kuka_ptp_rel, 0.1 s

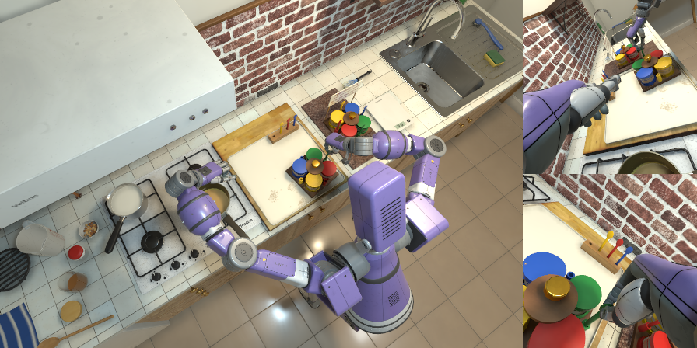R joints 108 60 -72 128 61 -80 59, 485 -171 159, 4 1 -100, 99 14 4, 0, tips 16 40 124, 17 54 125, 7 45 62, -11 43 55. L joints 148 47 -119 46 -30 91 109, 558 333 299, 0 -10 -100, -31 95 -9, 0, tips 65 -95 80, 23 -80 105, 5 -84 111, -13 -79 106. Torso joints 442. Base. Camera 96 435 1411, 33 -21 -92, -53 -85 1

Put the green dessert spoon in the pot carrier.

R: PTP_REL {A1 -0.23, A2 0.04, A3 -0.10, A4 0.03, A5 -0.26, A6 0.18, A7 0.05}
